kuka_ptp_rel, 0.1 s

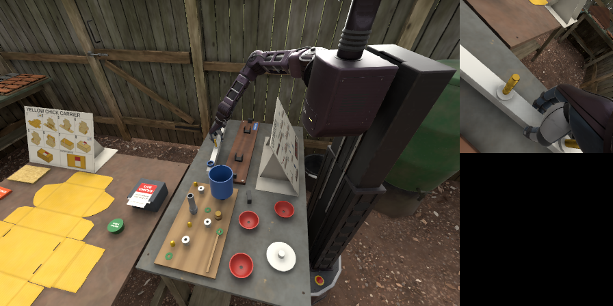R joints 72 61 -121 87 -127 31 -114, 437 -350 52, -27 5 -96, 94 -18 -28, 23, tips 13 22 104, 20 57 105, 4 57 105, -9 35 47, -18 35 43. Torso joints 759. Base. Camera 383 585 758, 0 -76 -65, -100 3 -3

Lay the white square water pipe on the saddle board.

PTP_REL {A1 0.12, A2 0.09, A3 -0.04, A4 0.05, A5 0.14, A6 0.01, A7 -0.17}
GRIP(8.6)
SET_torso({t1 10.0})
